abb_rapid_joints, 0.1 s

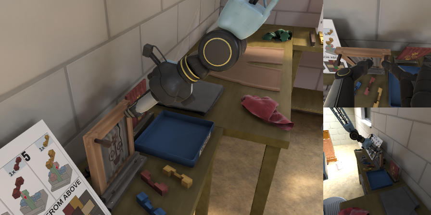R joints -27 14 -22 140 20 -22 85, 661 19 238, 74 -11 -66, -14 -99 0, 24, tips 0 -24 176, 30 123 158, 0 23 178, -30 117 164. Torso joints 497. Camera 437 589 603, 22 -82 -52, -97 -25 -1
MoveAbsJ [-27.0,13.7,-21.6,140.5,19.8,-21.6,84.6], vmax, fine, tool0;
g_MoveTo 23.6;
Set_thumb [0.0,-24.3,175.9];
Set_index [30.3,123.3,158.3];
Set_middle [0.0,22.5,177.6];
Set_ring [-30.3,117.0,163.6];
Set_torso [496.9];

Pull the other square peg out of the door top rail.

MoveAbsJ [-21.8,13.7,-19.9,140.7,13.5,-21.6,87.9], vmax, fine, tool0;
g_MoveTo 24.3;
Set_thumb [0.0,-24.3,176.0];
Set_index [30.3,125.5,156.8];
Set_middle [0.0,22.5,177.0];
Set_ring [-30.3,120.4,160.2];
